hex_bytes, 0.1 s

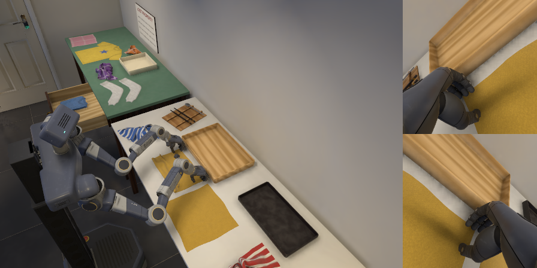R -18 1343 1116, 0 100 0, 83 0 55, 36, tips 15 21 125, 21 72 125, 4 72 125, -12 73 122, -28 75 109. L -155 1344 1359, 0 100 1, -89 0 -45, 35, tips 15 -22 124, 21 -71 125, 4 -72 125, -13 -73 121, -28 -75 109. Base. Camera 2159, 0 66 75, 100 0 0

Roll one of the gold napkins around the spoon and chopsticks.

800800800800800800A618068208008007E58008007EA7F78007E78007FF7E1800800800800800800800A5F7FF7EC80080581A80080081A80080081A80080081B800800800800
